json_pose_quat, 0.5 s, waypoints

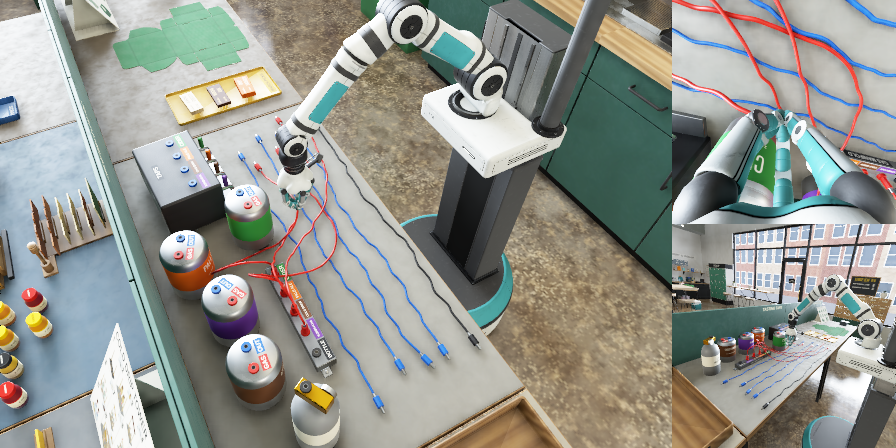R 621 -58 110, -1 -1 -100, 59 81 -1, 1, tips 0 -8 148, 6 0 150, 2 9 150, -6 6 146, -13 -2 145. Base. Camera 1008 910 1285, -30 -56 -78, -88 47 0
{"arm": {"position": [0.621, -0.058, 0.110], "rotation": [0.001, -0.308, -0.951, 0.005], "gripper": 0.001, "thumb": [0.000, -0.008, 0.148], "index": [0.006, 0.000, 0.150], "middle": [0.002, 0.009, 0.150], "ring": [-0.006, 0.006, 0.146], "little": [-0.013, -0.002, 0.145]}, "base": [0.000, 0.000, 0.000]}

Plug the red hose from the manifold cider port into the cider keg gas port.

{"arm": {"position": [0.621, -0.019, 0.060], "rotation": [0.001, -0.308, -0.951, 0.003], "gripper": 0.027, "thumb": [0.000, 0.016, 0.130], "index": [-0.029, 0.010, 0.122], "middle": [-0.016, -0.022, 0.122], "ring": [0.012, -0.017, 0.123], "little": [0.013, 0.004, 0.126]}, "base": [0.000, 0.000, -0.001]}
